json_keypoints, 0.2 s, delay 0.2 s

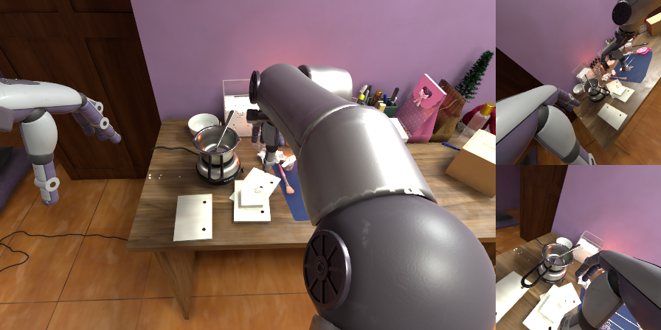R 677 -59 207, -6 14 -99, 92 38 0, 77, tips 17 5 137, 27 98 138, 5 99 138, -11 31 88. L 435 161 348, 0 0 -100, -100 0 0, 106, tips 17 12 136, 28 -115 137, 5 -116 138, -18 -116 134. Camera 215 -134 634, 68 16 -71, 25 -97 2
{"right": {"points": [684.0, -76.7, 325.0, 631.5, -78.0, 206.6, 721.5, -40.6, 206.4], "thumb": [16.5, 4.5, 136.6], "index": [26.8, 98.4, 137.7], "middle": [5.5, 98.6, 137.7], "ring": [-10.9, 30.8, 88.2]}, "left": {"points": [434.7, 161.0, 468.4, 372.0, 161.1, 348.3, 497.6, 161.1, 348.4], "thumb": [16.5, 12.1, 135.8], "index": [28.4, -114.9, 137.3], "middle": [5.5, -115.6, 137.8], "ring": [-17.6, -116.1, 133.8]}}

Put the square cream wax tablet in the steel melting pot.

{"right": {"points": [697.0, -60.7, 246.5, 645.3, -61.2, 127.7, 734.2, -20.7, 129.0], "thumb": [16.7, 4.2, 136.5], "index": [26.7, 98.4, 137.6], "middle": [5.5, 98.6, 137.6], "ring": [-10.9, 31.0, 87.9]}, "left": {"points": [434.8, 161.2, 468.3, 372.0, 161.2, 348.3, 497.6, 161.1, 348.4]}}
